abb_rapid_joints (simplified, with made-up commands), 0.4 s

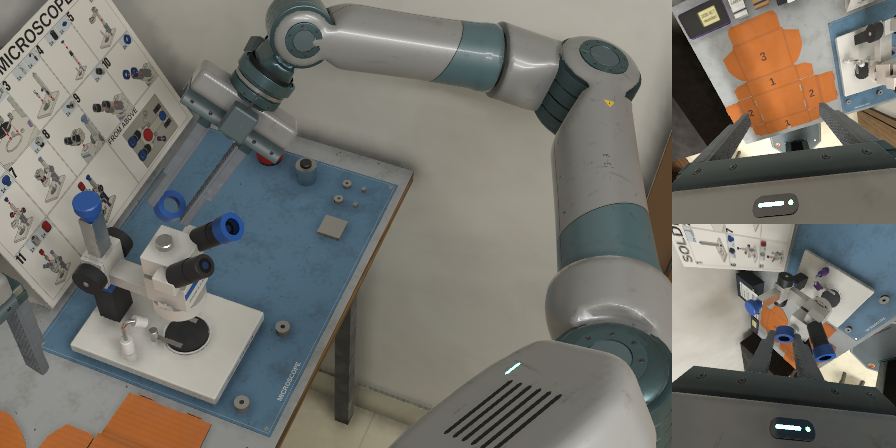R joints 77 68 -65 106 109 -65 97, 621 -294 1069, 30 63 -72, -78 -27 -56, 34. L joints 98 18 -78 94 -82 104 -102, 589 32 1092, 0 0 -100, 0 -100 0, 128. Torso joints 692. Base. Camera 31 258 1969, 35 -54 -77, -84 -55 0
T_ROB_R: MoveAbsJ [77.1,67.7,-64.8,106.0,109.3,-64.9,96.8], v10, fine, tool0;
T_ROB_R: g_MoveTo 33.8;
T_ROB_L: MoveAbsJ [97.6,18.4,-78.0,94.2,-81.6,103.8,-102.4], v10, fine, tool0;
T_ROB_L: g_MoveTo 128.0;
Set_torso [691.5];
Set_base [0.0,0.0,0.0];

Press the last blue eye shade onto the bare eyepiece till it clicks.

T_ROB_R: MoveAbsJ [77.8,71.0,-61.4,118.3,111.8,-68.6,86.5], v200, fine, tool0;
T_ROB_R: g_MoveTo 23.9;
Set_base [0.1,0.0,0.0];
